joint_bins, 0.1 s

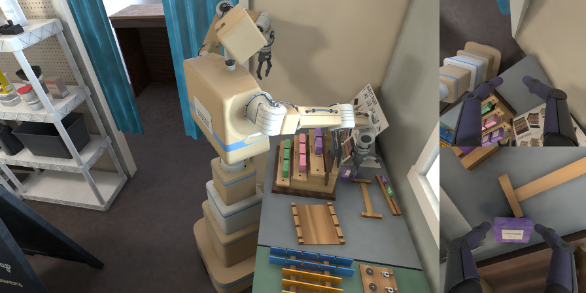R joints 80 12 -131 35 -53 27 -82, 501 -314 843, 0 0 -100, -88 -47 0, 79, tips 0 -48 146, 0 47 147. L joints 137 36 -129 107 -73 31 -8, 376 318 1136, -1 4 -100, 94 33 0, 34, tips 0 26 146, 0 -25 147. Torso joints 592. Base. Camera -405 -902 1813, 28 72 -64, 91 -42 -8

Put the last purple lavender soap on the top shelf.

127 127 127 127 128 129 128 161 128 128 128 128 128 128 128 128 128 128 128 128 128 69 128 128 128 128 128 128 128 128 128 128
